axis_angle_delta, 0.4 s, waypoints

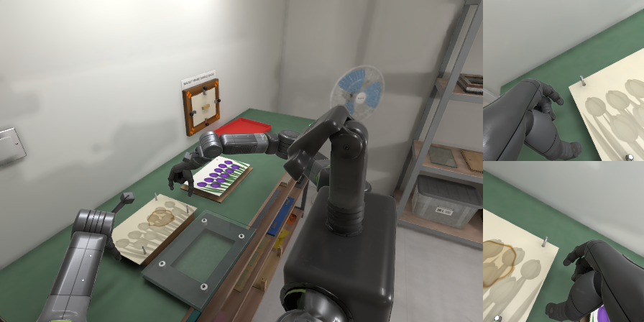R 610 -154 70, 0 23 -97, 100 1 0, 46, tips 15 5 124, 15 88 126, 6 44 74, -10 40 66, -21 39 59. L 606 165 71, 0 -23 -97, -100 -1 0, 45, tips 15 -5 124, 15 -88 126, 6 -44 74, -10 -40 66, -21 -39 59. Base. Camera 45 434 652, 41 -77 -50, -88 -47 1

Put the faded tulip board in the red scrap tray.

right position: 0.0 1.4 -3.1; thumb: 0.0 0.0 0.0; index: 0.0 0.0 0.0; middle: 0.0 0.0 0.0; ring: -0.1 0.0 0.0; little: 0.0 0.0 0.0
left position: 0.0 -1.5 -3.2; rotation: 0.60 -0.53 0.60 0.8; gripper: 4.6; thumb: 0.0 0.0 0.0; index: 0.0 0.0 0.0; middle: 0.0 0.0 -0.1; ring: 0.0 0.0 0.0; little: 0.1 0.0 0.0
base: 0.0 0.0 0.0
